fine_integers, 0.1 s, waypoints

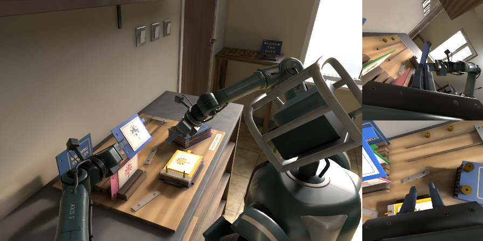R 506 -29 106, 58 22 -78, 36 -93 0, 30. L 497 193 182, 40 -91 -5, -72 -35 60, 1. Base. Camera -79 580 625, 59 -66 -47, -73 -68 4
50617,-2884,10582,-28097,-5266,-9835,2973,49714,19333,18170,16664,-4355,10143,122,0,0,0

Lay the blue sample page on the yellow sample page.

56783,-7458,10178,-28162,-5193,-9718,2973,45843,15506,17231,17039,-2363,8279,24,34,33,1
